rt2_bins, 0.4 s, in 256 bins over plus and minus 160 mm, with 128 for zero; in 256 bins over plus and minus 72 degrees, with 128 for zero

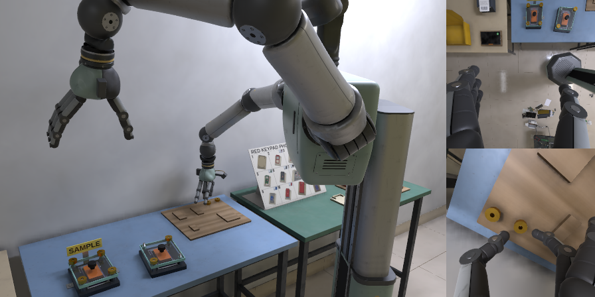R 378 -676 836, -1 -1 -100, 32 95 -1, 37, tips 0 -28 144, 23 102 129, 0 26 146, -23 101 130. L 592 257 1387, 20 -17 -97, -87 -49 -9, 126, tips 0 76 145, 23 -74 147, 0 -74 147, -23 -74 147. Base. Camera 337 1012 1588, -2 -96 -29, -100 1 1

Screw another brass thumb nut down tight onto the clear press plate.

0 127 129 116 128 128 127 180 128 128 128 128 128 128 128 128 128 128 128 128 128 128 128 128 128 128 0 128 128 128 128 128 128 128 128 128 128 128 128 128 128 128
